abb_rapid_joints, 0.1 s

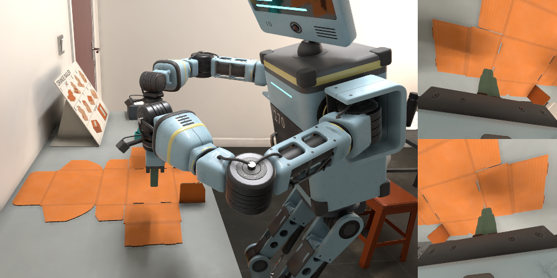R joints 106 41 -93 95 93 -79 53, 515 -194 105, -1 14 -99, -1 -99 -14, 0. L joints 90 27 -70 90 78 -94 60, 516 103 105, -1 -14 -99, 1 -99 14, 0. Torso joints 470. Base. Camera 545 923 594, -19 -90 -39, -98 17 8
T_ROB_R: MoveAbsJ [105.6,41.5,-92.9,94.6,92.9,-79.3,53.2], vmax, fine, tool0;
T_ROB_R: g_MoveTo 0.0;
T_ROB_L: MoveAbsJ [89.5,26.9,-69.9,90.4,77.8,-94.4,60.0], vmax, fine, tool0;
T_ROB_L: g_MoveTo 0.0;
Set_torso [469.7];
Set_base [0.0,0.0,0.0];

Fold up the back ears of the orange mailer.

T_ROB_R: MoveAbsJ [107.2,37.0,-95.2,82.0,92.8,-81.6,45.4], vmax, fine, tool0;
T_ROB_L: MoveAbsJ [92.5,24.2,-71.5,78.7,76.3,-95.4,51.6], vmax, fine, tool0;
T_ROB_L: g_MoveTo 0.4;
Set_base [-0.1,0.1,0.0];
